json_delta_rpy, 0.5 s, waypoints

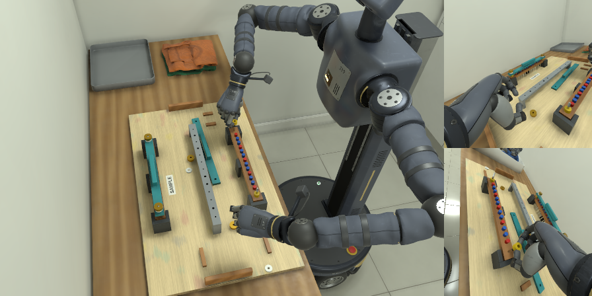R 427 -85 112, 0 5 -100, 65 76 4, 5, tips 18 33 106, 18 60 108, 7 45 64, -10 43 57, -22 42 52. L 498 326 166, 1 -55 -83, -89 38 -26, 8, tips 18 -30 106, 18 -64 108, 7 -44 74, -10 -40 66, -21 -39 59. Base. Camera 721 911 1143, -16 -65 -75, -97 23 1

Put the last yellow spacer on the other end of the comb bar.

{"right": {"position": {"x": 0.0, "y": 0.0, "z": -6.0}, "grip": 0.00, "thumb": {"thumb_x": 0.2, "thumb_y": 3.5, "thumb_z": -1.9}, "index": {"index_x": 0.9, "index_y": -5.2, "index_z": -3.1}, "middle": {"middle_x": 0.0, "middle_y": 0.0, "middle_z": 0.1}, "ring": {"ring_x": -0.1, "ring_y": 0.0, "ring_z": -0.2}, "little": {"little_x": 0.1, "little_y": 0.0, "little_z": 0.1}}, "left": {"position": {"x": -0.5, "y": 0.2, "z": 0.8}, "thumb": {"thumb_x": 0.0, "thumb_y": 0.1, "thumb_z": 0.0}, "index": {"index_x": 0.0, "index_y": 0.9, "index_z": -0.1}, "middle": {"middle_x": 0.0, "middle_y": -0.1, "middle_z": -0.7}, "ring": {"ring_x": 0.0, "ring_y": -0.1, "ring_z": -0.3}, "little": {"little_x": 0.4, "little_y": -0.5, "little_z": -0.3}}}
